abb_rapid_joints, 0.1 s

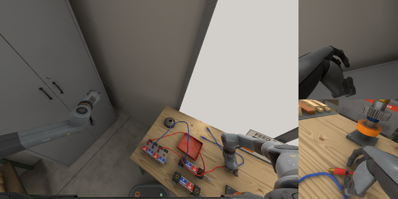R joints 31 58 -89 39 -82 71 12, 278 -562 -1, -6 -36 -93, -95 30 -5, 14, tips 17 26 107, 26 68 109, 6 44 75, -13 40 67. L joints 22 85 -58 114 -32 -50 54, 597 380 360, 62 69 -39, -78 59 -19, 14, tips 18 -25 108, 26 -68 109, 6 -44 75, -13 -40 67. Torso joints 854. Base. Camera 131 1 811, 70 0 -71, 0 -100 0
T_ROB_R: MoveAbsJ [31.4,58.4,-88.9,39.1,-82.3,71.3,11.5], vmax, fine, tool0;
T_ROB_R: g_MoveTo 14.0;
T_ROB_R: Set_thumb [17.1,25.6,107.4];
T_ROB_R: Set_index [25.9,68.1,109.0];
T_ROB_R: Set_middle [5.6,44.2,75.2];
T_ROB_R: Set_ring [-13.1,40.2,66.7];
T_ROB_L: MoveAbsJ [22.4,85.4,-57.9,114.2,-31.9,-50.4,54.5], vmax, fine, tool0;
T_ROB_L: g_MoveTo 14.1;
T_ROB_L: Set_thumb [17.7,-25.2,108.0];
T_ROB_L: Set_index [25.9,-67.7,108.9];
T_ROB_L: Set_middle [5.6,-43.9,75.0];
T_ROB_L: Set_ring [-13.1,-40.4,67.0];
Set_torso [854.1];
Set_base [0.0,0.0,0.0];

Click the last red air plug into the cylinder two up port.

T_ROB_R: MoveAbsJ [31.4,58.2,-88.9,38.8,-82.3,71.3,11.4], vmax, fine, tool0;
T_ROB_R: g_MoveTo 15.0;
T_ROB_R: Set_thumb [17.1,25.3,108.0];
T_ROB_R: Set_index [25.7,68.3,109.1];
T_ROB_R: Set_middle [5.6,44.0,75.7];
T_ROB_R: Set_ring [-13.1,40.2,66.8];
T_ROB_L: MoveAbsJ [22.4,85.3,-57.9,114.3,-31.9,-50.5,54.4], vmax, fine, tool0;
T_ROB_L: g_MoveTo 14.2;
T_ROB_L: Set_thumb [17.7,-25.3,108.1];
T_ROB_L: Set_index [25.9,-67.6,108.9];
T_ROB_L: Set_middle [5.6,-44.2,74.8];
T_ROB_L: Set_ring [-13.3,-40.9,66.2];
Set_base [-0.1,0.0,0.0];
